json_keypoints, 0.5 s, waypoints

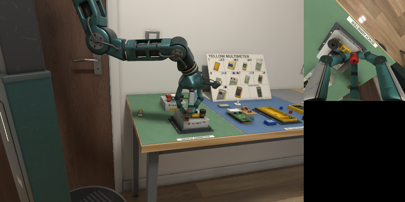R 317 -359 85, 0 -1 -100, -89 45 0, 25, tips 0 -22 153, 17 10 153, -18 10 153. Base. Camera -276 -637 352, 74 58 -34, 62 -78 3
{"arm": {"points": [317.4, -357.8, 204.7, 337.2, -368.6, 84.7, 296.8, -348.4, 84.7], "thumb": [0.0, -21.7, 152.6], "index": [17.5, 10.1, 153.0], "middle": [-18.1, 10.4, 152.9]}, "base": [0.0, 0.0, 0.000]}

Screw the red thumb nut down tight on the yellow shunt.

{"arm": {"points": [317.1, -358.3, 203.8, 337.6, -344.0, 83.8, 296.9, -374.4, 83.9], "thumb": [0.0, -23.3, 152.6], "index": [20.3, 12.0, 152.4], "middle": [-19.8, 11.5, 152.5]}}
